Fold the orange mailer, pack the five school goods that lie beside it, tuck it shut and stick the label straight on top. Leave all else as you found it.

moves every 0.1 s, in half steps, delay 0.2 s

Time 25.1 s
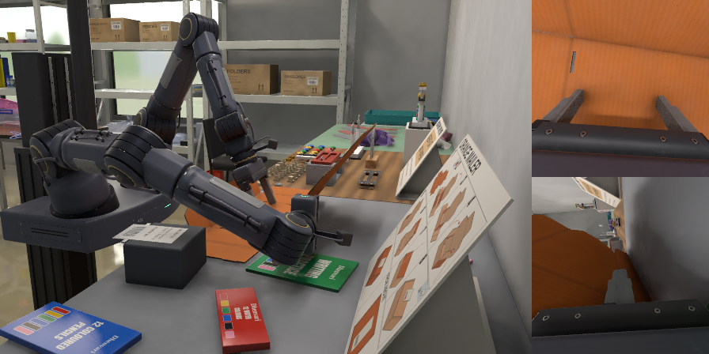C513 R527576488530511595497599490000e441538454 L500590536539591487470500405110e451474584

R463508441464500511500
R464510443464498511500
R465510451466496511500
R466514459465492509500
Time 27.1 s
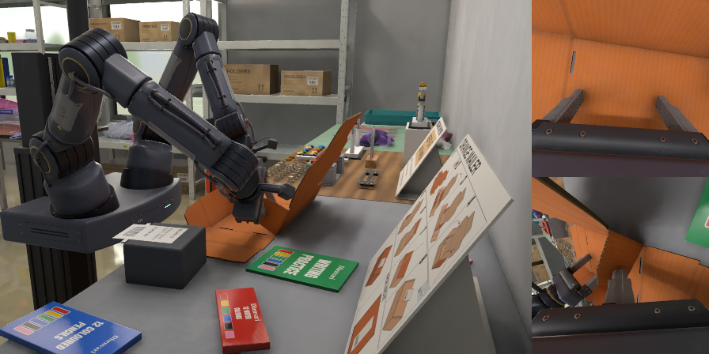C513 R498578496520562576484578440000e424496459 L500590536539591487470500405110e451475584

R531514520
R527514515
R518510508
R508506505
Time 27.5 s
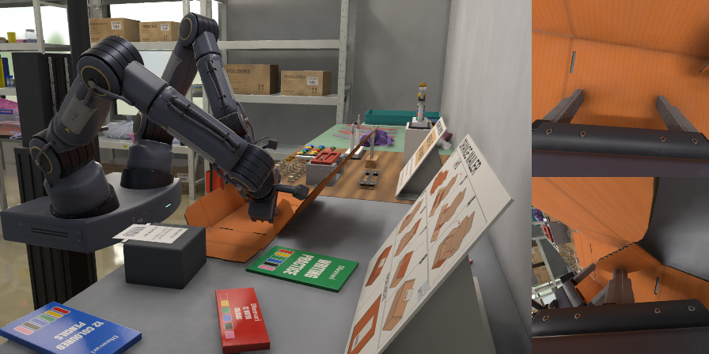C513 R505581503520562576484579440000e430499461 L500590536539591487470500405110e451474584

R493490505
R476478505
R444478504
R415486500497500499500
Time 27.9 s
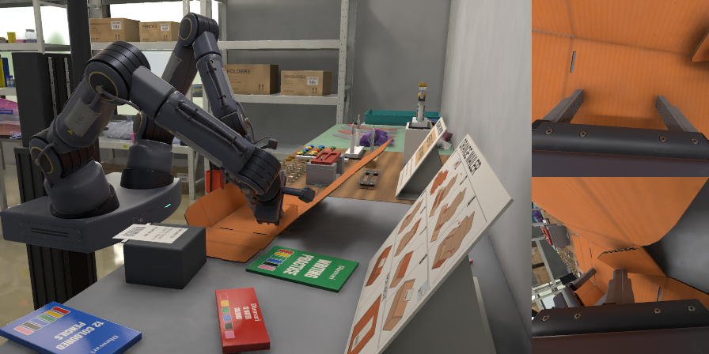C513 R507582504519562576484579440000e432500462 L500590536539591487470500405110e451474584

R411484474490500502500
R423478443481500505500
R430478426474500505500
R425482426472500504500
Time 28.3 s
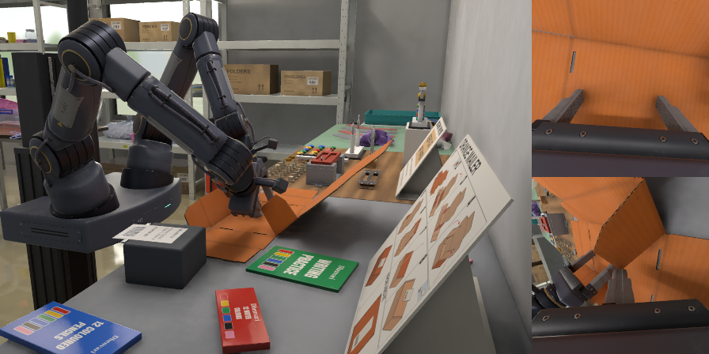C513 R493578503520564574484577438000e420491461 L500590536539591487470500405110e451474584

R416490435469500503500
R408500447468500499500
R401508463468502495500
R402512479470502494500
